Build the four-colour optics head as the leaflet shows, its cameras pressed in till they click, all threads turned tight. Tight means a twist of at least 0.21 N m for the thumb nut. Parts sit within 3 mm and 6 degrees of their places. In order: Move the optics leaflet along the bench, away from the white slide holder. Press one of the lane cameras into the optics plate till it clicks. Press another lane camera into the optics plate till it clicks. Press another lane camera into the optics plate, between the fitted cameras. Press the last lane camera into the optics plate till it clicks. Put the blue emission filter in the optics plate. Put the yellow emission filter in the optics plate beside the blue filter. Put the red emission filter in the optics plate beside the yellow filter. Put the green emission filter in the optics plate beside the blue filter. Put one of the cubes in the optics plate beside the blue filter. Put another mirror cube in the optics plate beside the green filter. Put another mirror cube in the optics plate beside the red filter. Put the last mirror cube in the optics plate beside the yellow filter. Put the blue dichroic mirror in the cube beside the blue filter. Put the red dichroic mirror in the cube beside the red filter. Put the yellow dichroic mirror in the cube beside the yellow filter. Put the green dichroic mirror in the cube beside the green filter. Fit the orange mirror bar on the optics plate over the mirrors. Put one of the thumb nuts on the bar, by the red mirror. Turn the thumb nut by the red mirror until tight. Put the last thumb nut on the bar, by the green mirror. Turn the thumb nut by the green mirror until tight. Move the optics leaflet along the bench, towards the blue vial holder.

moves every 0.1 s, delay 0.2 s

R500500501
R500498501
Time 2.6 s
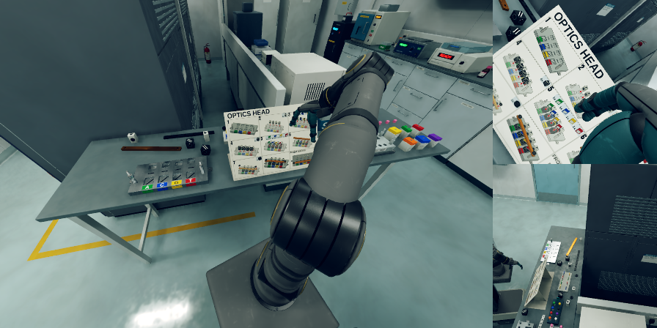C546 R545575359500600500454500589080t513490603i518589604m503590605e522548272

R500491501e500491500
R500482501e500482500
R500473501e500474500
R500467501e501472501
R500467501e501472501
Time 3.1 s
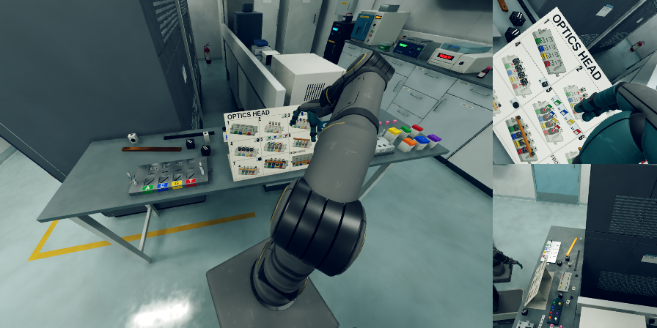C546 R545575359500600500454500589080t513490603i518589604m503590605e522547272

R500470501e500472501
R500472501e500472500
R500476501e499472499
R500483501e499476498
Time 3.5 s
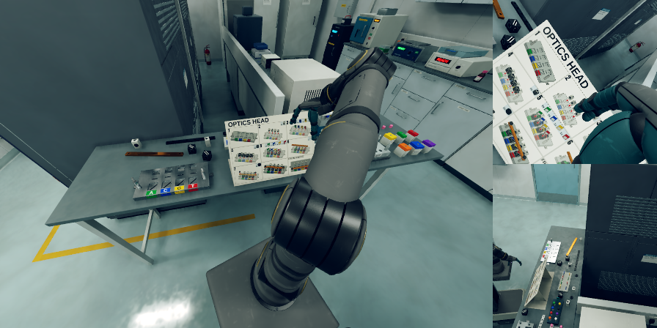C546 R545574359500600500454500589080t513490603i518589604m503590605e522548272

hold
hold
hold
hold
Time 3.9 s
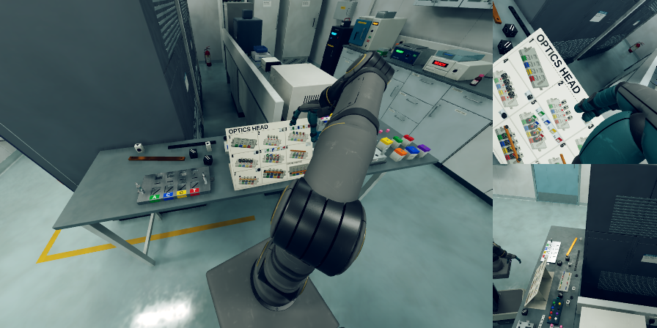C546 R545576359500600500454500589080t513490603i518589604m503590605e522548272

R494502506499500499500t500505501i500495501m500494500
R487505513497500499500t500511501i500489501m500489500
R476509523495500498500i500488501m500488500
R469513531493499497500t500513500i500488500m500488500
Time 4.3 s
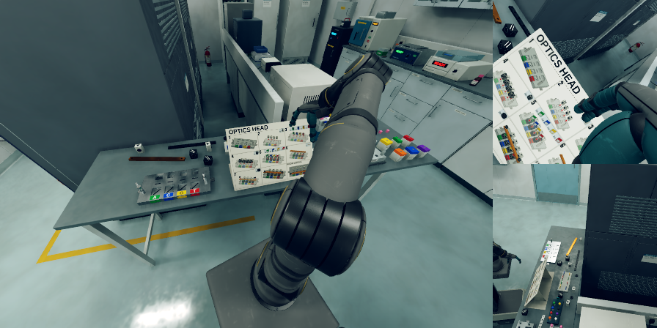C546 R542576361501600498453502588072t513497605i518581606m503582605e522548272

R464515536493499496500t500504500i500499500m500499500
R463516536493499496500t501518500i500490500m500494500
R467514531494499497500t500503500i500497500
R475511524496500497500t500503500
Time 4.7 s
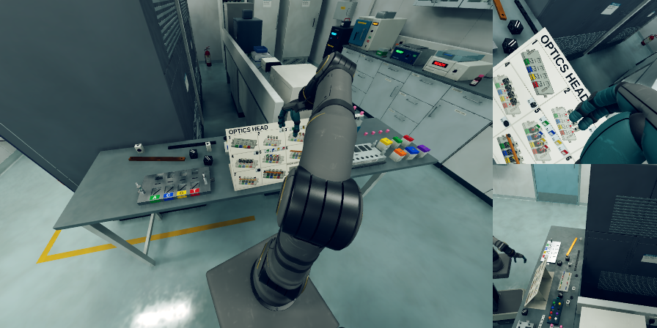C546 R531581372505599490453511587052t513509605i518572606m503575605e525548280

R485506515t500505499i500496499m500496499
R493503508499500499500t500498500i500500499m500499500
hold
R500500501i500502500
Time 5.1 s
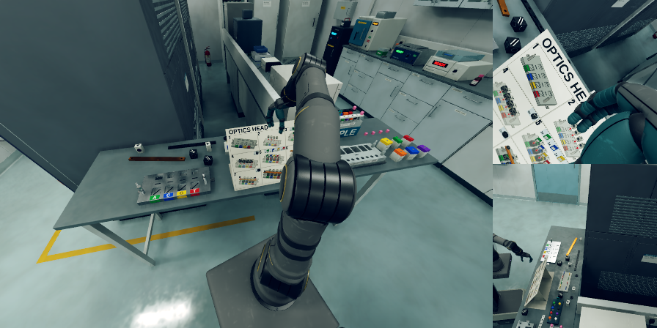C546 R526584376507599487453515587044t513512604i518568605m503570605e526549285

hold
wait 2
B501500499
B506502490
B515505473
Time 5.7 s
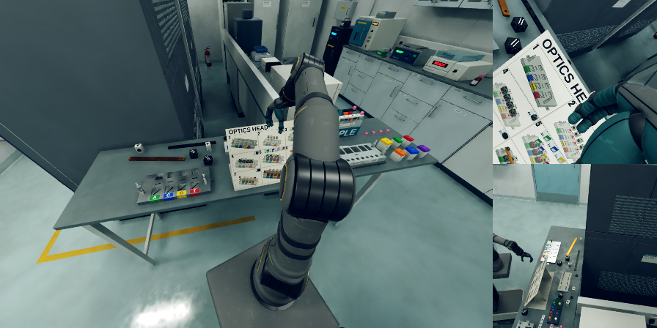C546 R526584376507599487453515587050t513508605i518570605m503571605e526549286

B524508455
B532509443
B535510437
B534510439
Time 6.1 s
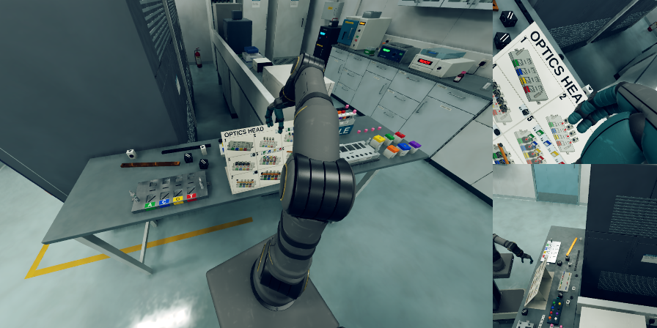C546 R526584377507599487453515587050t513508605i518570605m503571605e525549288

B528508449
B519505465
B509503484
hold
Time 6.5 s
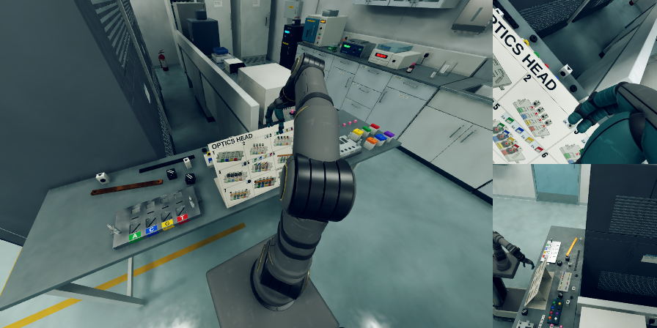C546 R526584376507599487453515587050t513508605i518570605m503571605e526549286

hold
hold
hold
R491500509499500499500
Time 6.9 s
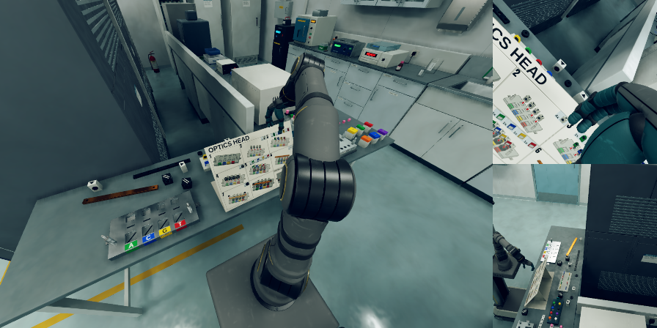C546 R526584376507599487453515587050t513508605i518570605m503571605e526549286

R482500518497500499500
R468502531495499498500
R459505540493499497500
R457514542493499496500
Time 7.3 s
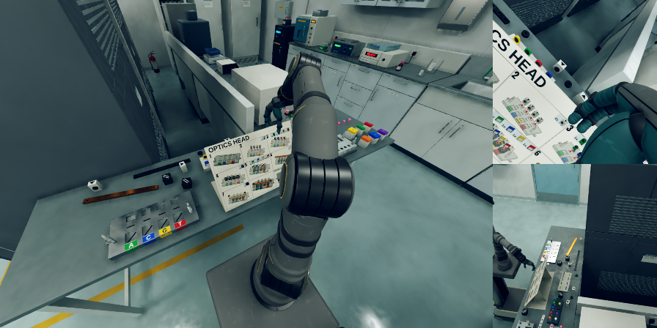C546 R521584381508598484453518586050t513508605i518570605m503571605e527550291

R461525538494500496500
R473532527495500497500
R484533515496500498500
R493523507
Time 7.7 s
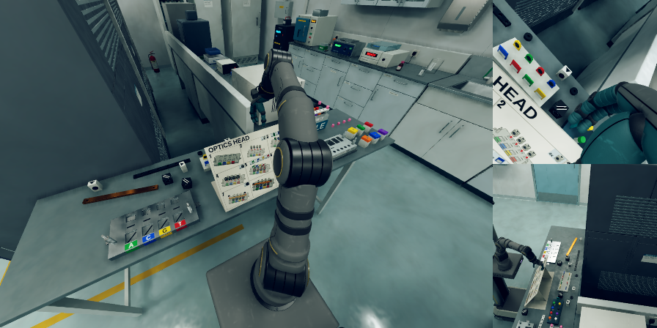C546 R509589392513596477453526584050t513508605i518570605m503571605e525557308

R498512502
hold
hold
hold
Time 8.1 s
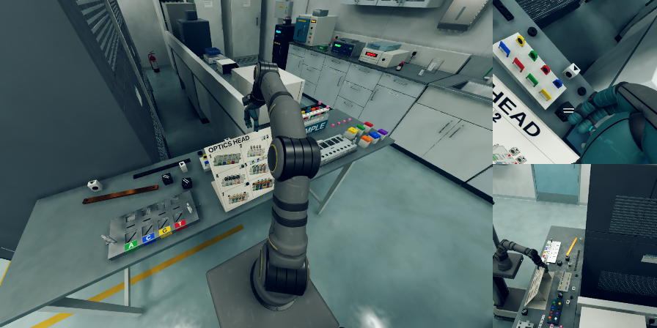C546 R507596394514596474454529584050t513508605i518570605m503571605e525558310

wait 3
R501499501
hold
hold
R500500501
hold
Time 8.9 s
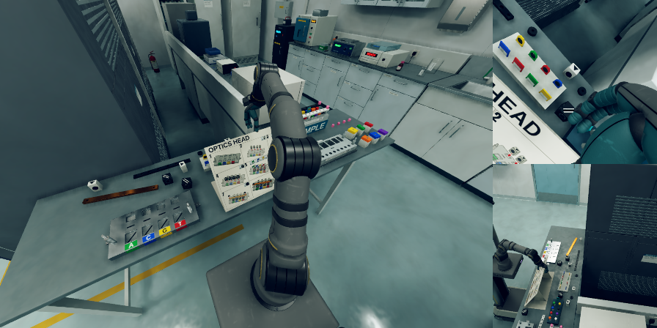C546 R507596394514596474454529584050t513508605i518570605m503571605e525558310

hold
R498500504499499499500t500505500i500494500m500494500
R496501506t500510500m500490500
R496505505t500506500m500495500
R498510501t500504500i500495501m500495500
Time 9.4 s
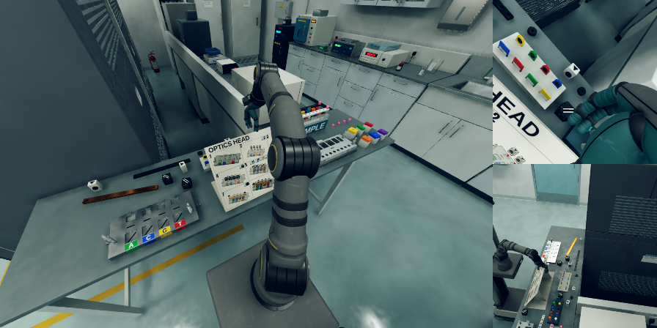C546 R506596395515595474453530583042t513512605i518566605m503567605e524559311

R501516497t500500499i500500501m500499500
R503521495t500508498i500495499m500496499
R504526493t500501500i500497500m500498500
R505528493t500506500i500493499m500498500
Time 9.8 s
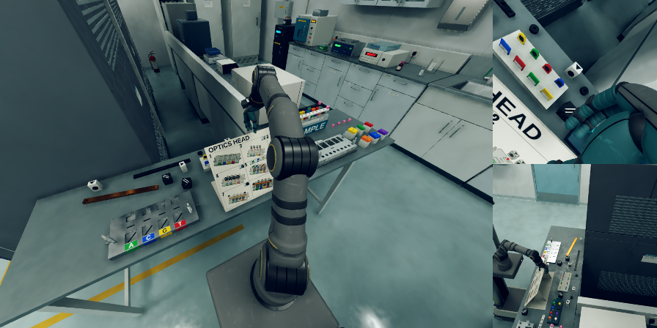C546 R506600395515595474453530583034t513516604i518563606m504562605e525559310

R505526493t501515497i500488498m500494499
R504521494t500499500i500501500m500499500
R502513496m500501500
Rt499491502i500507501
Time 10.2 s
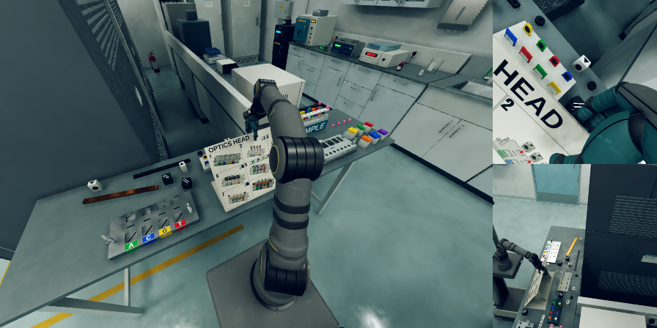C546 R508610392515595474453530583019t513525603i518555605m504558605e525557307

hold
Rt500502500i500497500m500497500
Rt500506500i500495500m500495500
hold
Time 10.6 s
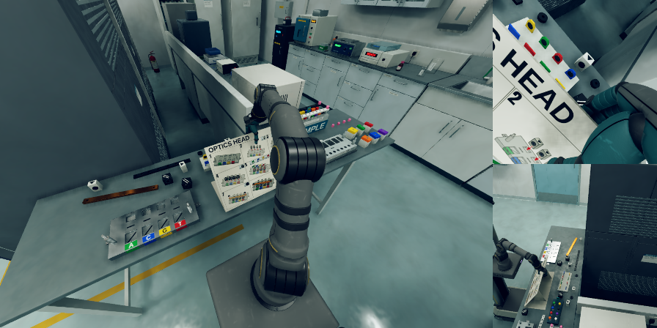C546 R508611392515595474453530583027t513519605i518559605m504559605e525556307

Rt500505500i500495500m500495500
Rt500504500i500495500m500495500
Rt500504500i500495500
Rt500504500i500495500m500495500
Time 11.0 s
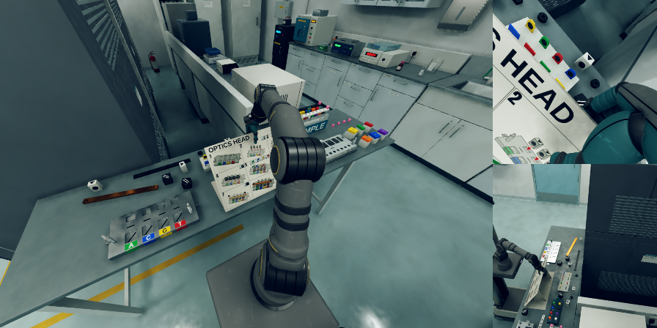C546 R508611392515595474453530583016t513525605i518554605m504554605e525556307

Rt500505500i500495500m500495500
Rt500505500i500495500m500495500
Rt500505500i500495500m500495500
Rt500505500i500495500m500495500
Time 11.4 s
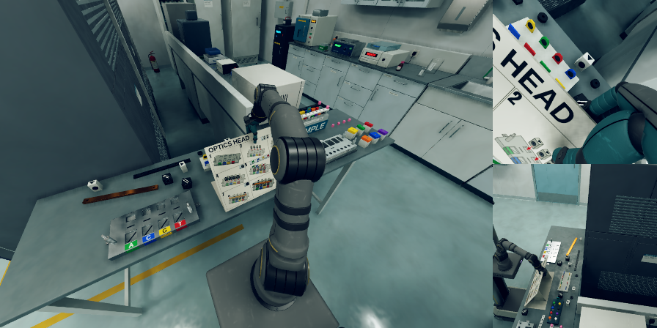C546 R508611392515595474453530583004t513530605i518547605m504548605e525556307

Rt500505500i500495500m500495500
Rt500501499i500498499m500499499
Rt501513495i499491496m500496498
Rt503525487i498483491m500493495
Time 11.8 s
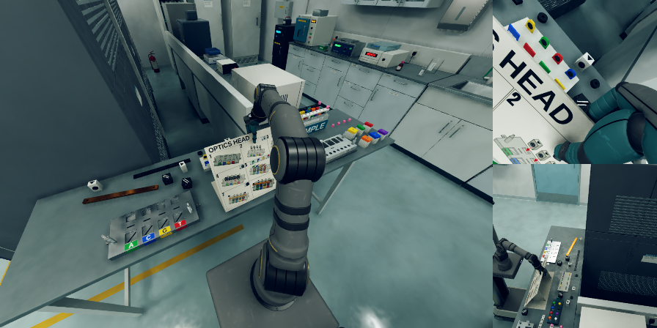C546 R508611392515595474453530583001t513532605i518545606m503545606e525556307

Rt505533481i498480488m501491495
Rm501492495
Rt504532482i497479488m501490494
Rt504530483m500489494
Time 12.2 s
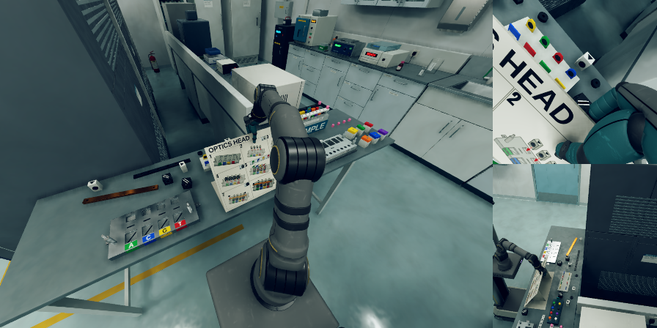C546 R508611392515595474453530583000t513535604i518544605m504544605e525556307

R501497499
R502494496501500501500
R505490491
R508487487
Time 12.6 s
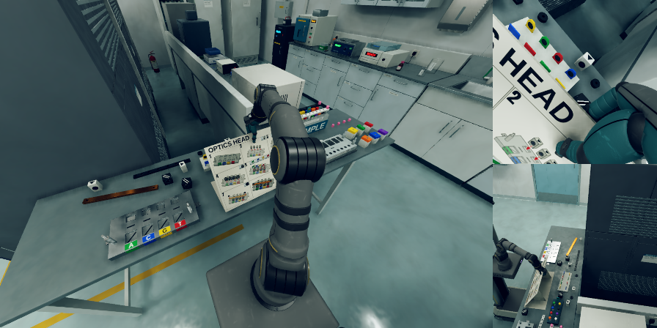C546 R508610392515595474453530583000t514535604i518544605m507544605e526556306

R510486483
R510487481
R511489479
R512492479
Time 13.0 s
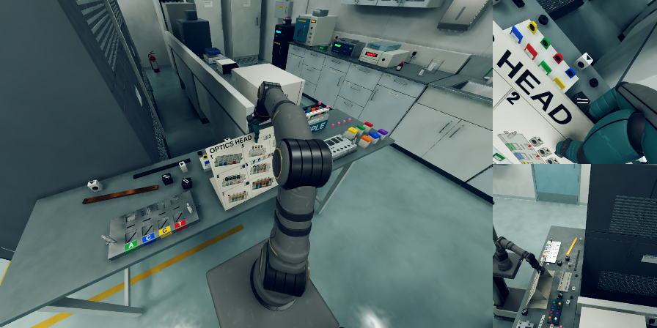C546 R511606386514596475453529583000t514535604i518544605m507544605e526553300

R510491482
R507488489
R503482496t505531483m497488494
R501476499
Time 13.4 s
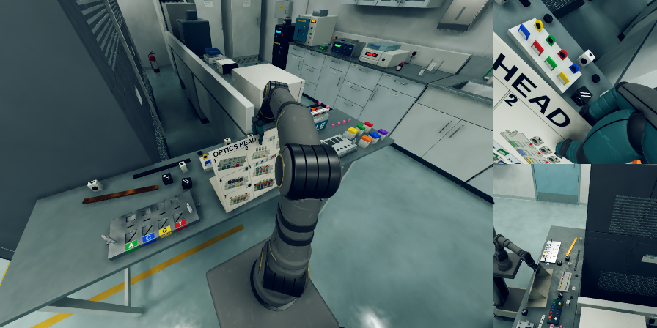C546 R514604381514596475453529583000t514534604i518543605m507544605e526551294

R500470500
R500464500t505531482m500490494
R500459500
R500456501m502492496
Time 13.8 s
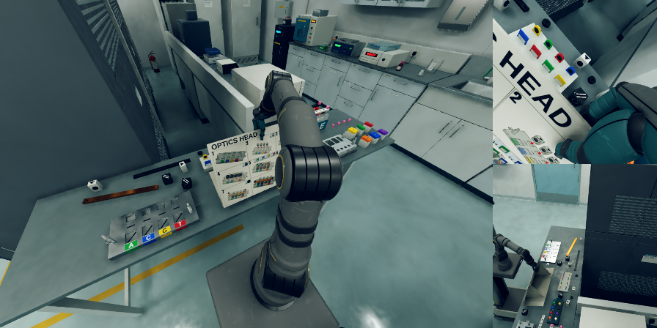C546 R515595380514596475453529583000t514534604i518543605m502543604e526551294

R500457501
R500460500
R500465500
R500472500
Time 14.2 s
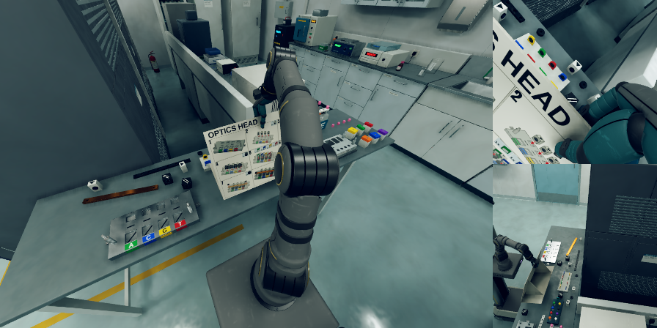C546 R515579380514596475453529583000t514534604i518543605m504543605e526552298

R500480500
hold
Rm500490494
hold
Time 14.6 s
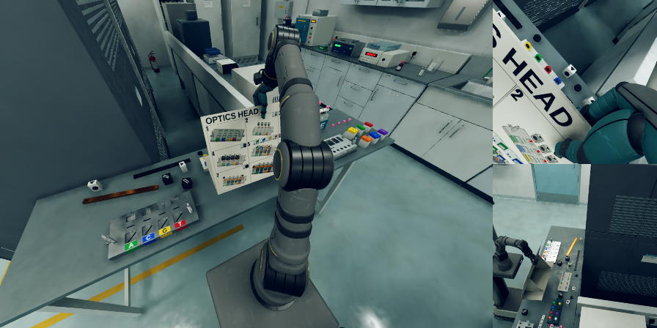C546 R515573380514596475453529583000t514534604i518543605m504543605e526554301

hold
Rm501492496
hold
B500502500
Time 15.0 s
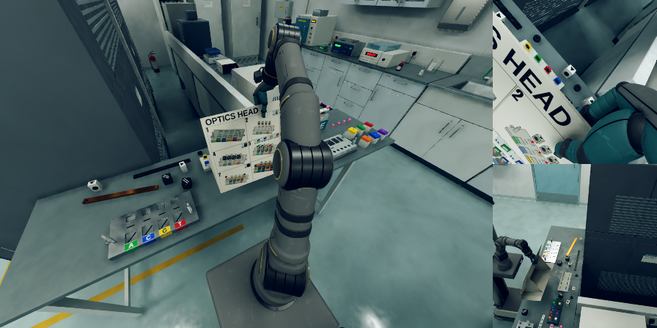C546 R515573380514596475453529583000t514534604i518543605m503543605e526554301

B501508500
B502516500
B504526500
B505534500
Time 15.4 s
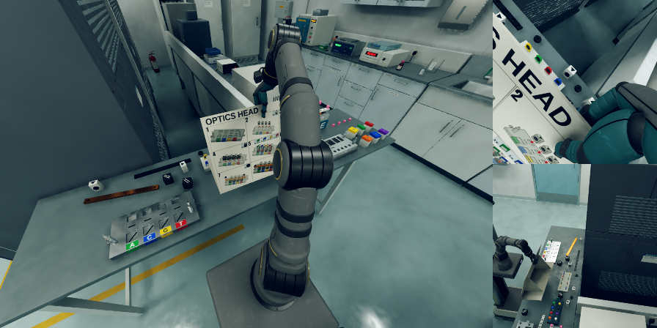C546 R514573380514596475453529583000t514534604i518543605m503543605e527554301

B505542500
B506549500
B507556500
B508562500
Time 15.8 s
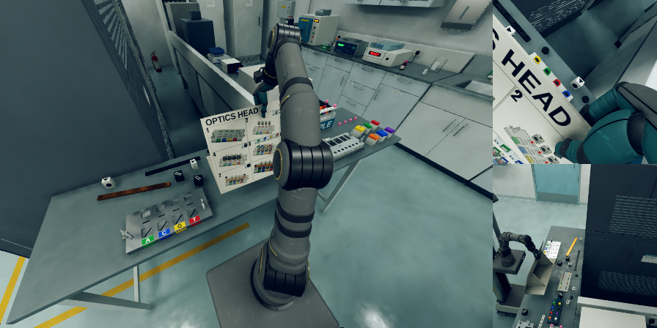C546 R514573380514596475453529583000t514534604i518543605m503543605e528554302

B508566500
Rt503531482m501491495 B509569500
B509572500
B509573500
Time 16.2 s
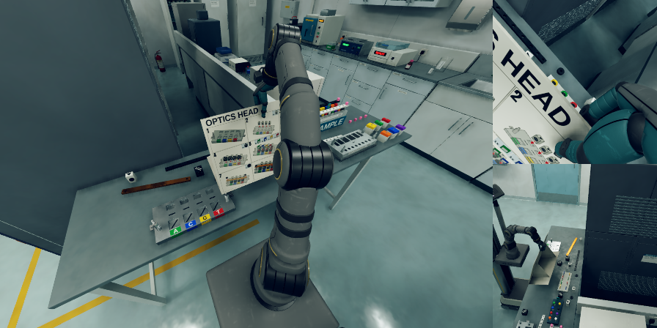C546 R515573380514596475453529583000t514534604i518543605m503543605e529554302

B509573500
B509571500
B509569500
B509566500
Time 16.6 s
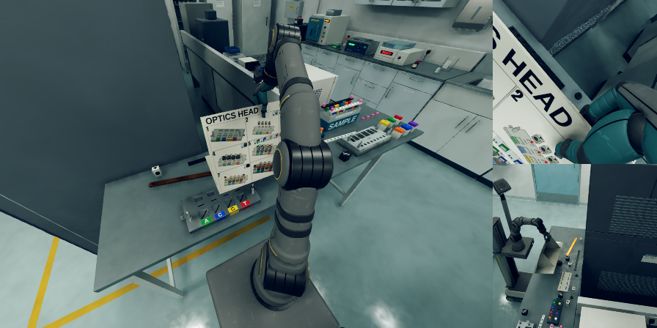C546 R515573380514596475453529583000t514534604i518543605m502543605e526554301

B508561500
B507555500
B506549500
B505542500
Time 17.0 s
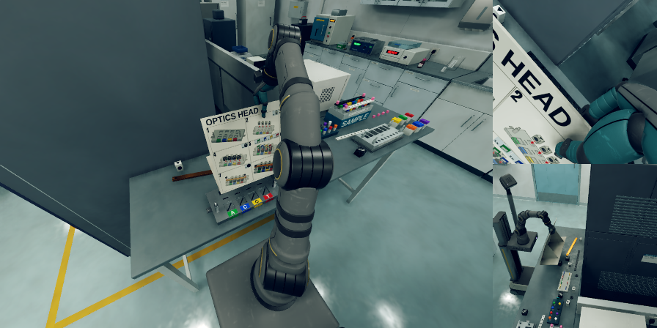C546 R515573380514596475453529583000t514534604i518543605m502543605e529554302

B504534500
B503525500
B502516500
B501507500
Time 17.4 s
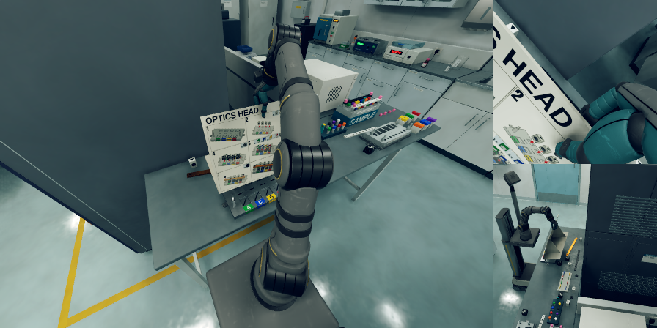C546 R515573380514596475453529583000t514534604i518543605m502543605e527554302

R502499501
hold
hold
hold
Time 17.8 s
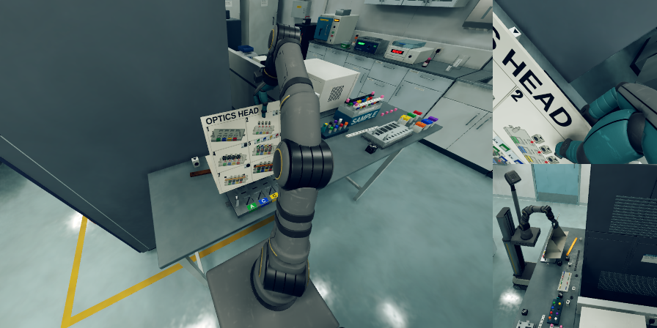C546 R515573380514596475453529583000t514534604i518543605m502543605e526554301

hold
hold
R497499498500499500500
R493499496500497500500
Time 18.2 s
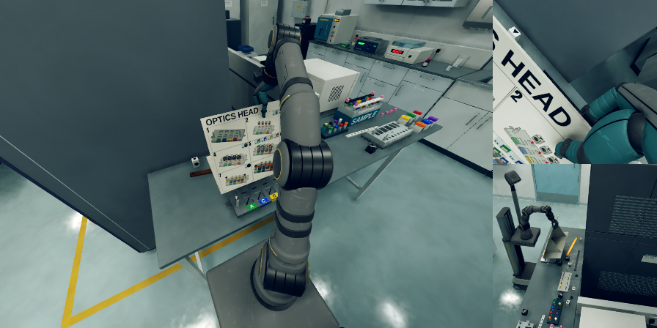C546 R515573380514596475453529583000t514534604i518543605m502543605e526554301

R488499493500495500500t502531482
R484499491500493500500
R480499488500491500500
R476499485500489500500
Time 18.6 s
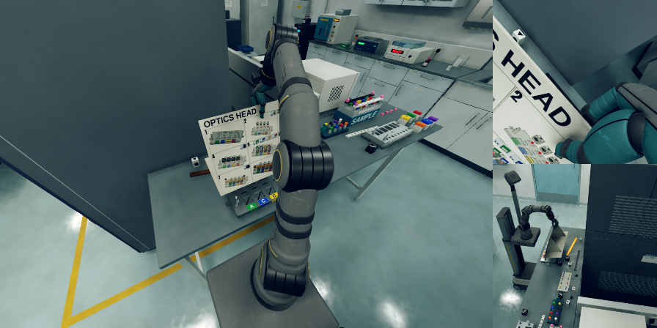C546 R511573378516596476448529580000t513534604i518543605m502543605e525553299

R472499483500487500500
R471499482499487500500
R470499482499486500500
R469499481499486500500
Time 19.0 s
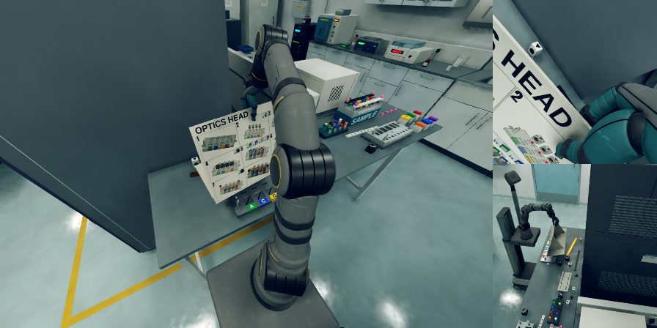C546 R503573373519596478439529573000t513534604i518543605m502543605e524551295

R469499481500486500500
R469499481500486500500
R469499481500486500500
R469499481500486500500i497478487
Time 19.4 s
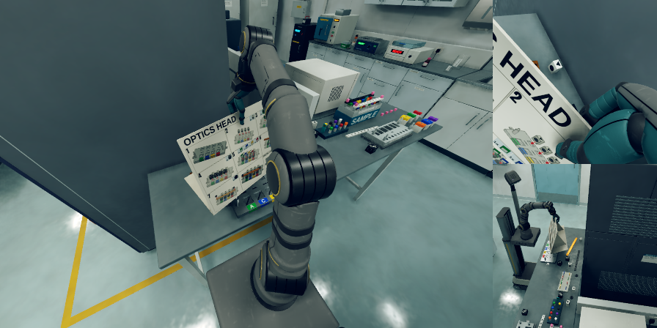C546 R493573367522596481428529563000t513534604i518543605m502543605e522550292

R469499481500486500500
R470499481500486500500
R470499481499486501500
R470499482499486501500
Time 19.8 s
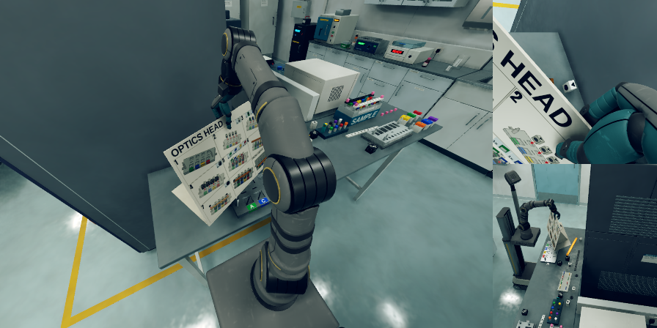C546 R483573360525596485419529550000t513534604i518543605m502543605e521550289

R469499482499487500500
R469499481500487500500
R469499481500486500500
R470499481500486500500
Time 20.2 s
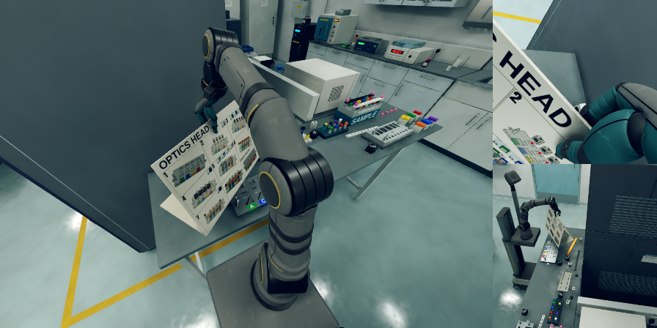C546 R472573353527596489411529535000t513534604i518543605m502543605e519550289

R470499481500486500500
R470500481500486500500
R470499481500486500500
R470499481500486501500
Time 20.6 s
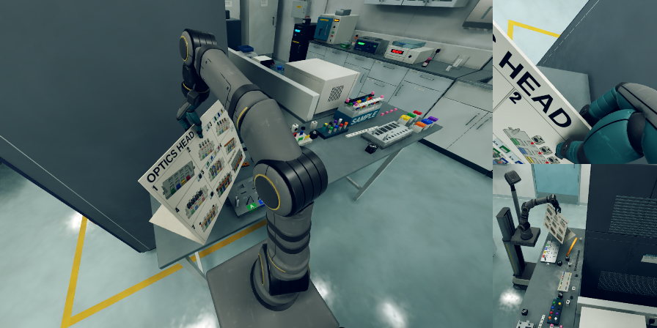C546 R463573347529596493407530522000t513534604i518543605m502543605e517550289

R470500482499486501500
R470502482499486500500
R470503482500486500500
R470505481500486500500
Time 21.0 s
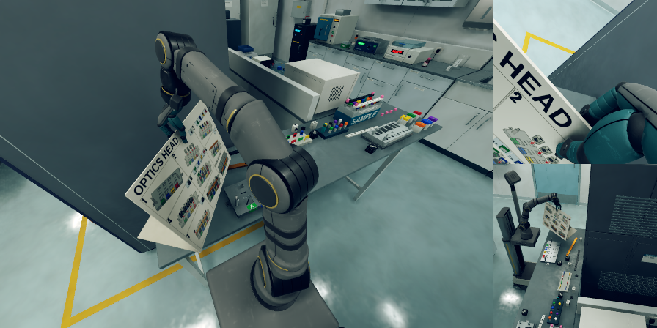C546 R453574341529596498405529506000t513534604i518543605m502543605e515551292

R471507482500486500500
R472510482500486500500
R473514483500486500500
R475517484500487501500
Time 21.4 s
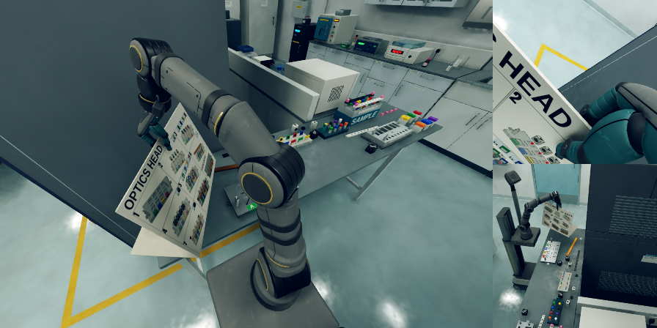C546 R442577334530595503405530489000t513534604i518543605m502543605e511552294

R477520485500486501500
R480523487500486500500
R483527489500486500500
R486529491500486500500
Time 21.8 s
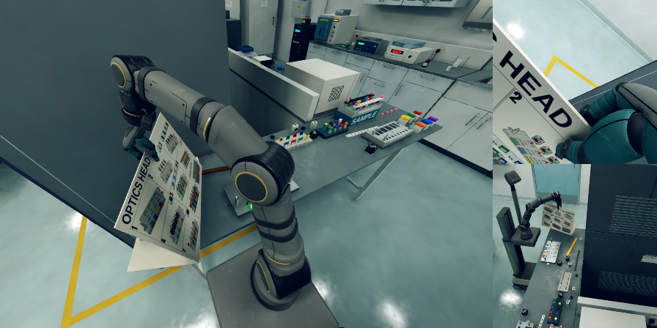C546 R435583330529596508408530476000t513534604i518543605m502543605e508553296

R490530493500487500500
R493530495500488500500
R496527497500489500500m502490494
R498523498499490500500
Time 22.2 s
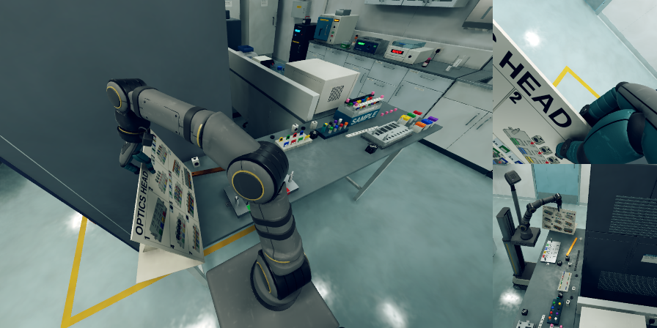C546 R430593327527595512412530462000t513534604i518543605m502543605e507554297

R499519499499492501500
R500517499500494501500m499492496
R500516500500496500500
R500514500
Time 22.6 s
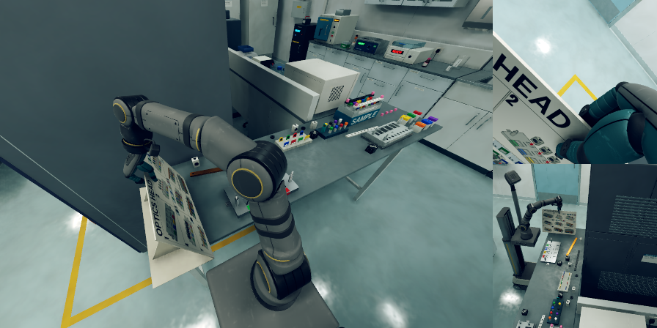C546 R430601326525596514417529453000t512534604i518543605m506545605e507555298

R498510499
R496505498
R492502496t505531483m499489495
R489501494
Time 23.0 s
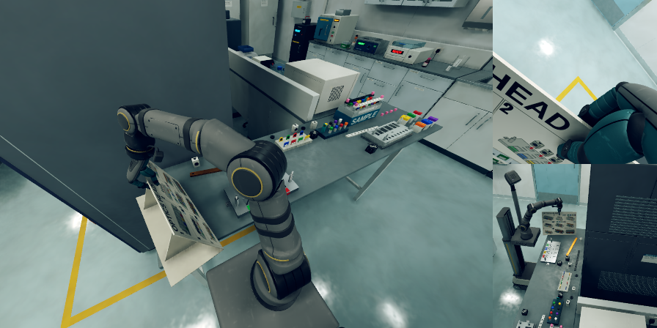C546 R429605326526596515418530452000t511534604i518542605m505545605e507555299

R486503493
R484504492
R484506492
R485507492
